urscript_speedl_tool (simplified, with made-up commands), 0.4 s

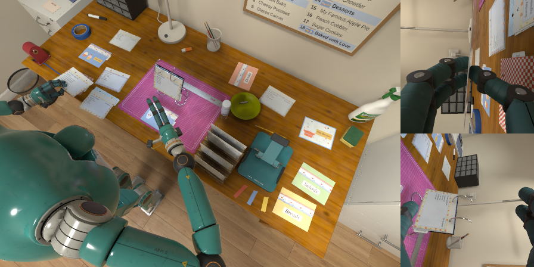R -177 665 329, -49 15 86, 3 -98 19, 119, tips 0 -69 146, 12 68 147, -12 68 147. L -718 850 583, 80 8 60, -6 100 -5, 0, tips 0 9 145, 12 -4 146, -12 -4 147. Base. Camera 948, -1 94 35, 100 1 0

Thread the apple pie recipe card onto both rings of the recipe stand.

right: speedl(in_tool([0.000, 0.000, 0.000, 0.00, 0.00, 0.00]), a=5)
right: rq_move(13)
right: set_thumb([0.000, 0.000, 0.000])
right: set_index([0.000, 0.000, 0.000])
right: set_middle([0.000, 0.000, 0.000])
left: speedl(in_tool([0.069, -0.155, 0.233, -0.25, 0.42, 0.18]), a=5)
left: rq_move(254)
left: set_thumb([0.000, 0.000, 0.000])
left: set_index([0.000, 0.000, 0.000])
left: set_middle([0.000, 0.000, 0.000])
set_base([0.000, 0.000, 0.000])
